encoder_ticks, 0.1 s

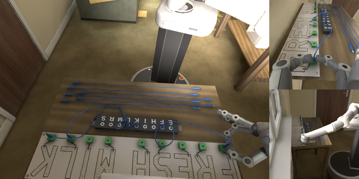R joints -72 90 -67 52 -8 100 168, 615 327 56, 24 -76 -61, -96 -29 -2, 7, tips 0 -17 158, 30 125 157, 0 14 160, -30 124 157. Torso joints 767. Base. Camera 892 53 645, -54 -19 -82, -35 94 2
1227,3075,1280,2639,1961,3181,3957,7,0,-17,158,30,125,157,0,14,160,-30,124,157,767,0,0,2048

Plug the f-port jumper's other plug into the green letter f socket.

1227,3076,1280,2638,1961,3181,3957,1,0,-15,158,30,125,157,0,11,160,-30,124,157,767,0,0,2048
